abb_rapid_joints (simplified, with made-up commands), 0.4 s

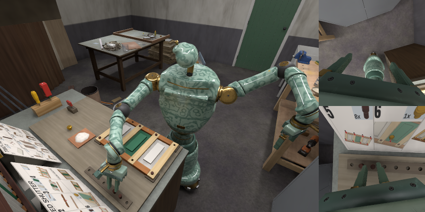R joints 87 19 -67 53 88 -96 59, 713 -193 79, 35 1 -94, 1 -100 0, 27. L joints 41 131 -39 113 149 -91 67, 283 538 217, 0 0 -100, 70 -71 0, 110. Torso joints 284. Base. Camera 978 119 827, -75 -26 -61, -34 94 1
T_ROB_R: MoveAbsJ [87.1,18.6,-66.9,52.6,87.9,-95.6,59.1], v10, fine, tool0;
T_ROB_R: g_MoveTo 26.9;
T_ROB_L: MoveAbsJ [40.7,130.8,-39.2,113.2,149.1,-91.5,66.9], v10, fine, tool0;
T_ROB_L: g_MoveTo 110.0;
Set_torso [284.1];
Set_base [0.0,0.0,0.0];

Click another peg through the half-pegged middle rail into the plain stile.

T_ROB_R: MoveAbsJ [85.3,17.8,-67.2,50.6,86.1,-92.7,57.1], v80, fine, tool0;
